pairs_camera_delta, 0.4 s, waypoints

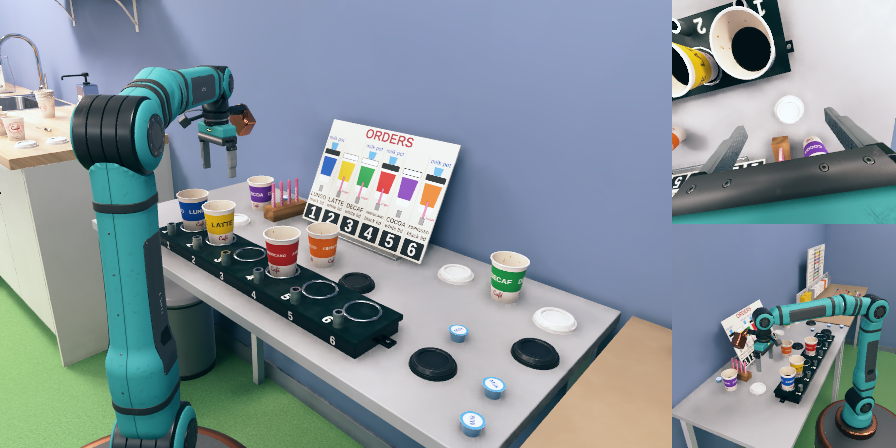R -314 -149 1419, -3 93 37, -72 -28 64, 108. Base. Camera 572, 2 -93 -37

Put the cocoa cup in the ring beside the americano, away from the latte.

position x=+85 y=-24 z=+164 rotation rx=+0.1 ry=+0.1 rz=-0.2 | base forward=+0 left=+0 turn_left=+0.0
